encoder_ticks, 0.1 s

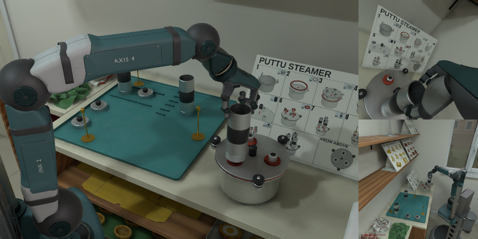R joints 7 -5 96 53 2, 532 -38 274, 0 2 -100, 99 -14 0, 33, tips 15 14 124, 15 79 125, 6 45 62. Torso joints 474. Base. Camera 60 -690 781, 35 75 -56, 90 -43 -2
2122,1986,3141,2646,2066,33,15,14,124,15,79,125,6,45,62,474,0,0,2048

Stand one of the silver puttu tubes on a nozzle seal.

2123,1986,3148,2640,2066,17,16,28,122,17,65,123,6,45,62,474,0,0,2048
